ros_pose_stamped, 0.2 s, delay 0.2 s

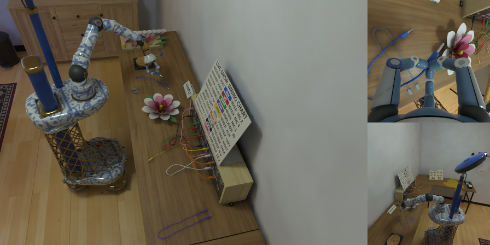R 591 -20 156, 16 -56 -82, -73 -62 28, 2, tips 0 -10 132, 7 3 129, -6 6 133. Base. Camera -141 -1496 1430, 38 56 -74, 86 -52 5
pose: {position: {x: 0.5908, y: -0.0200, z: 0.1565}, orientation: {x: 0.881, y: -0.365, z: 0.188, w: 0.237}}
gripper: {position: 0.0016}
thumb: {thumb_x: 0.0000, thumb_y: -0.0102, thumb_z: 0.1320}
index: {index_x: 0.0071, index_y: 0.0031, index_z: 0.1286}
middle: {middle_x: -0.0062, middle_y: 0.0059, middle_z: 0.1328}
base: {forward: 0.0000, left: 0.0000, turn_left: 0.000}

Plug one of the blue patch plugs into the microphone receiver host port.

pose: {position: {x: 0.5960, y: -0.0108, z: 0.2314}, orientation: {x: 0.920, y: -0.224, z: 0.235, w: 0.220}}
gripper: {position: 0.0000}
thumb: {thumb_x: 0.0000, thumb_y: -0.0049, thumb_z: 0.1285}
index: {index_x: 0.0033, index_y: 0.0018, index_z: 0.1259}
middle: {middle_x: 0.0027, middle_y: -0.0017, middle_z: 0.1252}
base: {forward: 0.0000, left: 0.0002, turn_left: 0.000}
